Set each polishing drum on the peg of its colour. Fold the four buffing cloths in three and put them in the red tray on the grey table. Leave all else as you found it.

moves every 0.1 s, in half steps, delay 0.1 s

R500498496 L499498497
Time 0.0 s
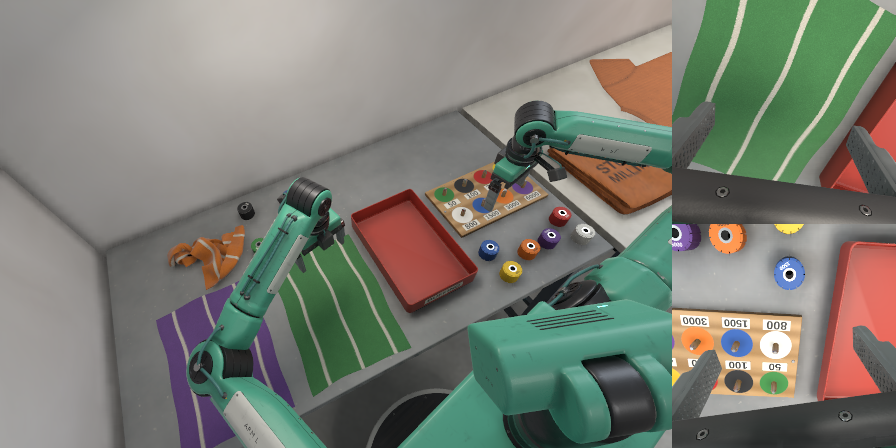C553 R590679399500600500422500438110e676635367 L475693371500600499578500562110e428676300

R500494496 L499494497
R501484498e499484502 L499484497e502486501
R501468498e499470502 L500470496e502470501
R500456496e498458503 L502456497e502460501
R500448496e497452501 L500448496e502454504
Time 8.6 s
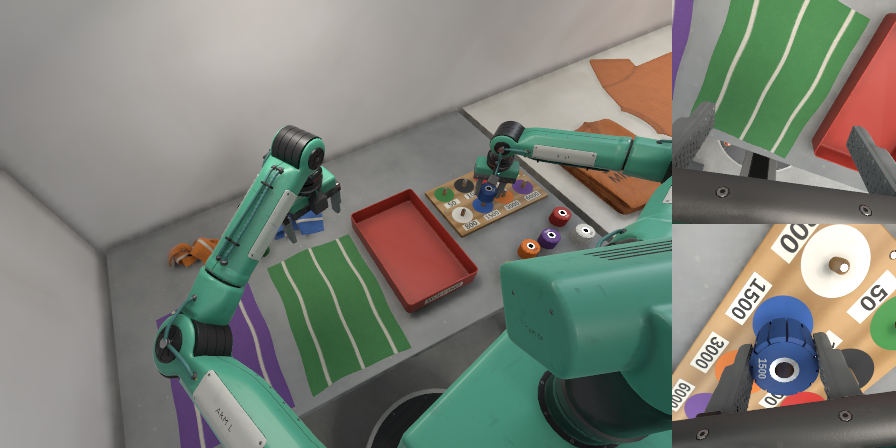C553 R598720434500600500404500529048e670644378 L475661371500600499578500562110e428644300

R500508496
R500512496
R500514496
R500516496
R499516497
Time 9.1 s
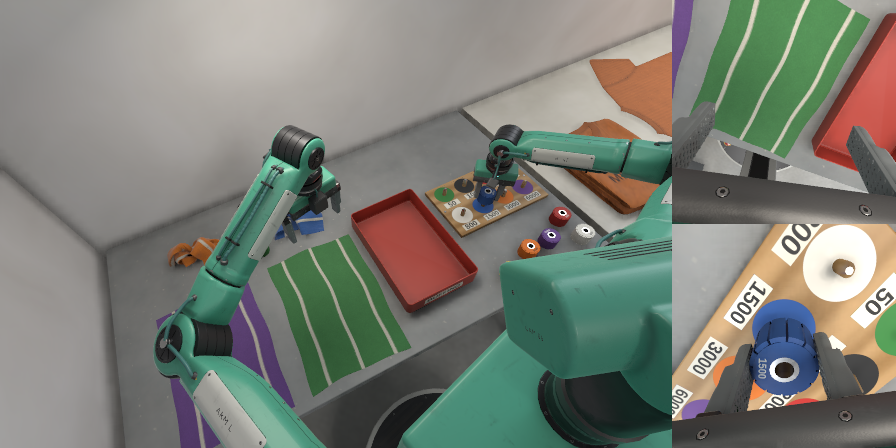C553 R598723434500600500404500529048e670645378 L475661371500600499578500562110e429644300

R499516497
R501516498
R501516498
R499514497
hold
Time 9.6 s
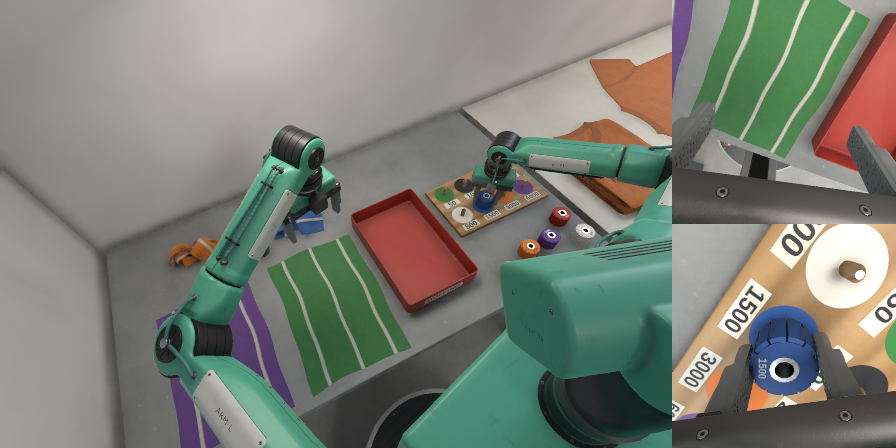C553 R599728434500600500404500529048e669648378 L475661371500600499578500562110e429644300

R499500497
hold
hold
R499500497500500500520
hold
hold
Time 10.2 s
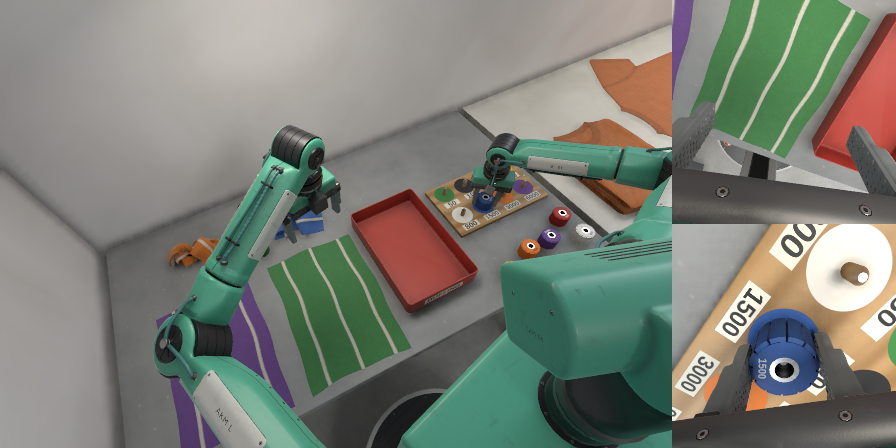C553 R598730434500600500404500529060e668649378 L475661371500600499578500562110e429644300

hold
hold
hold
R500458496
R502422489
R503430460
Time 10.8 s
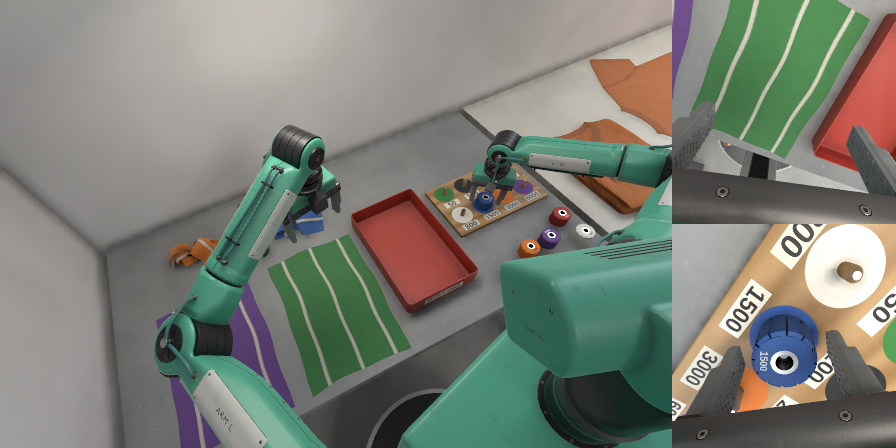C553 R598724434500600500404500529068e669648378 L475661371500600499578500562110e429644300

R503458429
R506480413
R507492408
R505498403
R505500403
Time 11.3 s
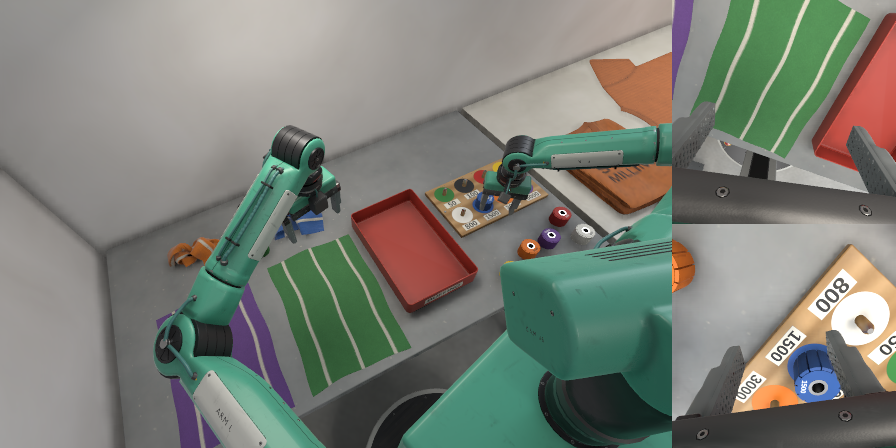C553 R600716414500600501404500528068e674625375 L475661371500600499578500562110e429644300

R504498404
R504498404
R504498404
R504500404
R506504405
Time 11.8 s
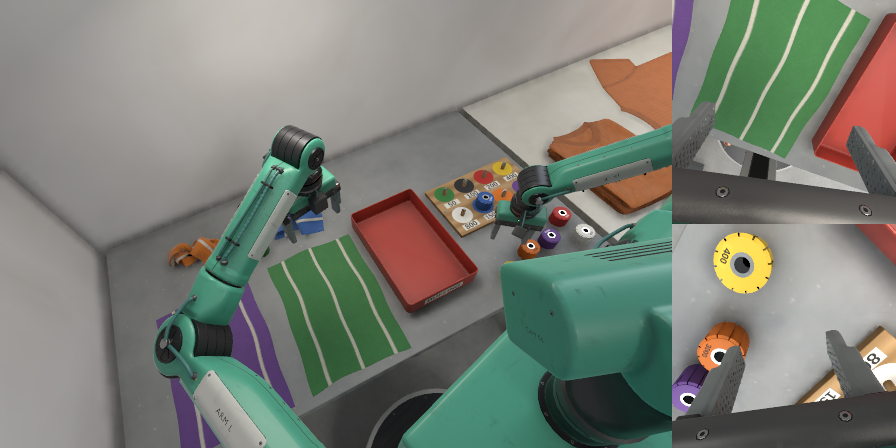C553 R601717388500600501404500528068e675609372 L475661371500600499578500562110e429644300

R504514413
R502544443
R500570472
R501564491
R500542496
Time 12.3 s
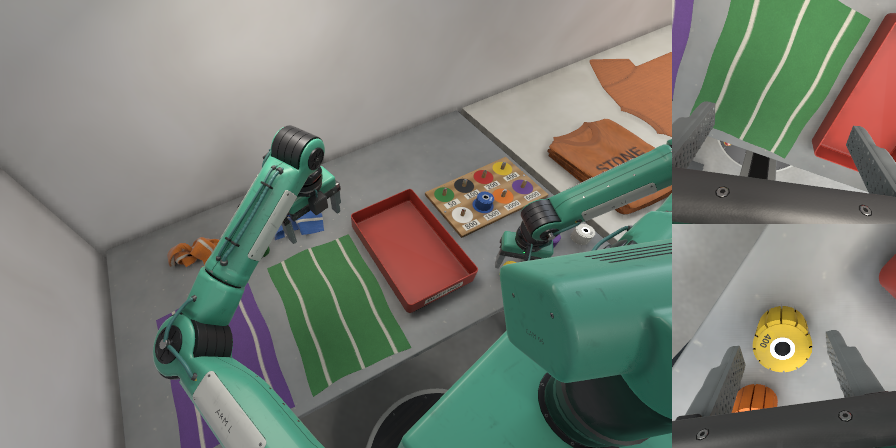C553 R602728373500600500404500528068e675614373 L475661371500600499578500562110e429644300

R499522497
R499512497
R499506497
hold
hold
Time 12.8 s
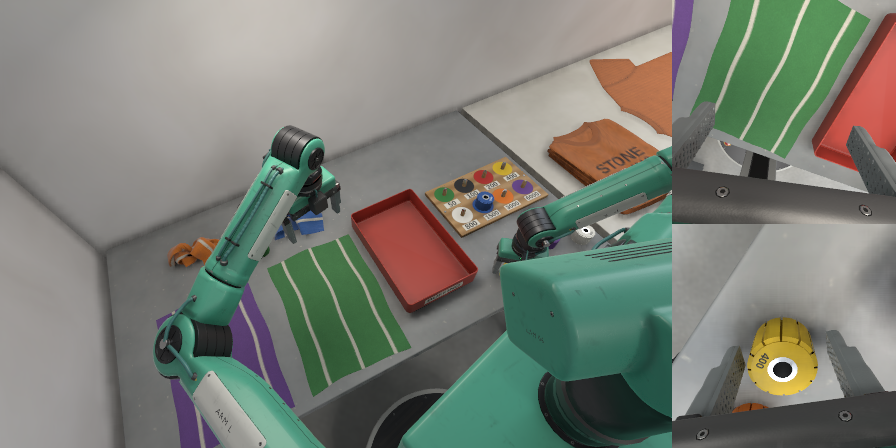C553 R602733373500600500404500528068e675622374 L475661371500600499578500562110e429644300

hold
R499498497502500501465
hold
R502498497500500500500
hold
hold
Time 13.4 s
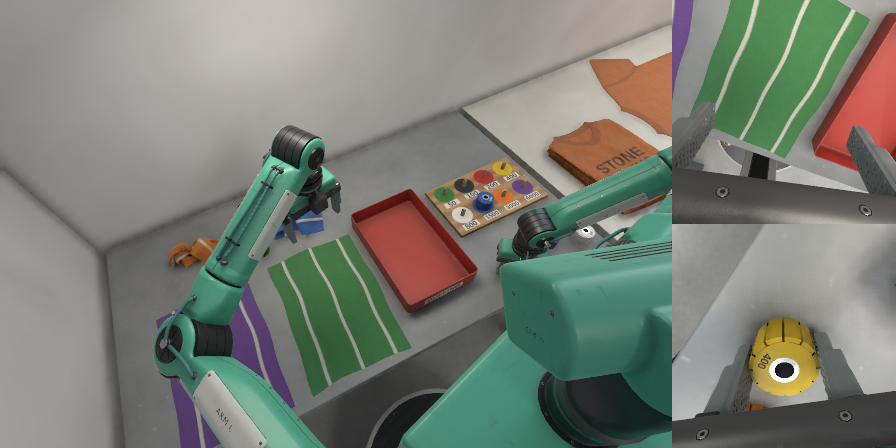C553 R602733373500600500404500528049e675621374 L475661371500600499578500562110e429644300

hold
R499474497
R498448499
R501424505
R505414515
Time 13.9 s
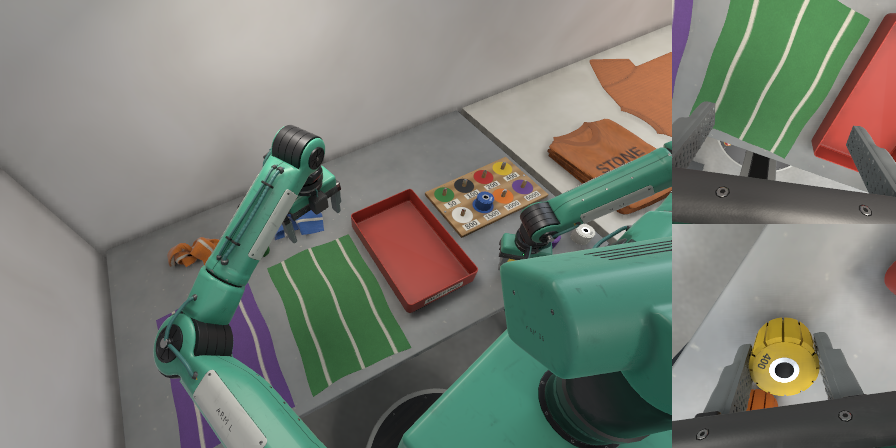C553 R602726373500600500404500528049e675616374 L475661371500600499578500562110e429644300

R511438544
R517470576
R523490593
R522496598
R522498595
